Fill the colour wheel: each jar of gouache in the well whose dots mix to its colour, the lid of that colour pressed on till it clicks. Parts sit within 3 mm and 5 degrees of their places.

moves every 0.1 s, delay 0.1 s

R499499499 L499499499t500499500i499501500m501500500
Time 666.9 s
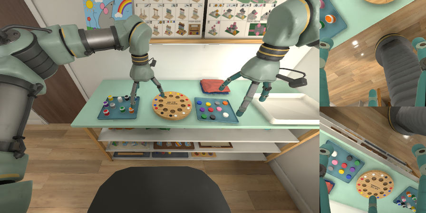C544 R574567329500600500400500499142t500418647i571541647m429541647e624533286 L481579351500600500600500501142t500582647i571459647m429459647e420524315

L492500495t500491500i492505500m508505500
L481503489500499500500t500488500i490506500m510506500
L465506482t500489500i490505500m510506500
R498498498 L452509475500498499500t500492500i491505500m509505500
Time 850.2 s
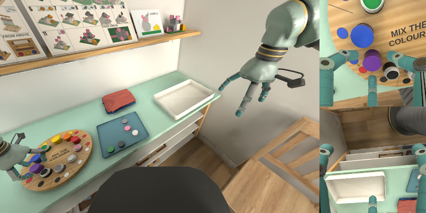C544 R574567329500600500400500499142t500418647i571541647m429541647e624533287 L358634294500600500566500575057t500536646i532482646m468481646e353553227

L553493534
L557497538t500496500i497502500m503502500
L558499538i496502500m504503500
L558499537t500496500i496502500
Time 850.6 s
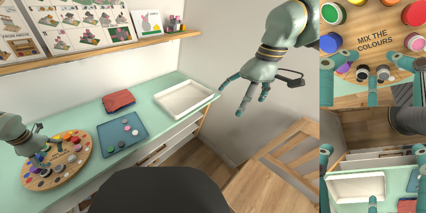C544 R574567330500600500400500499142t500418647i571541647m429541647e624533287 L374631305500600500566500575054t500535646i531483646m469482646e353555238

L558499536t500497500i496502500m504502500e511508560
L557498536t500490497i487507496m513507496e515508560
L557498536t500499500i499501500m502501500e519506561
L557499536t500490497i488507495m512507495
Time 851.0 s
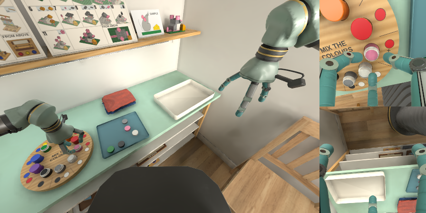C544 R574567329500600500400500499142t500418647i571541647m429541647e624533287 L394631318500600500566500575037t500527645i522487645m477487645e356559257

L558499537t500504502i505497502m495497502
L557499537
L557498537m493496503
L557498536
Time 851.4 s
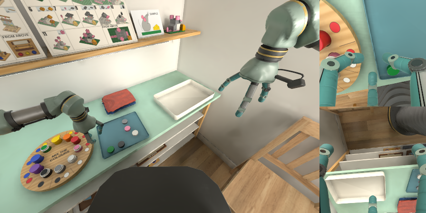C544 R574568329500600500400500499142t500418647i571541647m429541647e624534286 L414631331500600499566500575041t500529646i524486646m475486646e365562278

L557498536
L557499536
L555502535
L551505533
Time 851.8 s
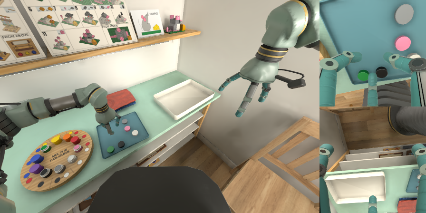C544 R574568329500600500400500499142t500418647i571541647m429541647e624534286 L434631344500600499566500575044t500530647i526485647m474485647e379564296

L539510524
L525513516
L511511506
L503505502501500500500
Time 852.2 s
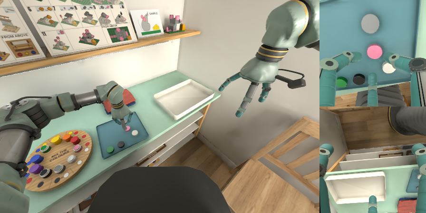C544 R574568329500600500400500499142t500418647i571541647m429541647e624534286 L447635352500600499566501575044t500530647i526485647m474485647e392567307

hold
hold
hold
L500499499
hold
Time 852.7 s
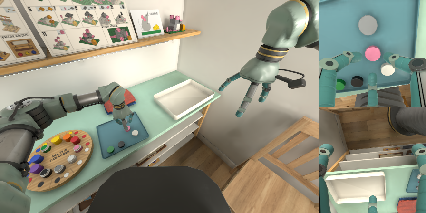C544 R574568329500600500400500499142t500418647i571541647m429541647e624534286 L447636353500600500566500575044t500530647i526485647m474485647e394568308

hold
L499499498
hold
hold
L499499499
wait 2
L500511499
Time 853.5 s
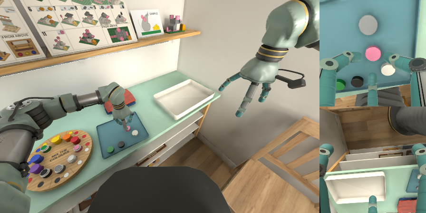C544 R574568329500600500400500499142t500418647i571541647m429541647e624534286 L447636353500600500566500575044t500530647i526485647m474485647e394568307

L500522499
L500528499
L500523500
L500515499
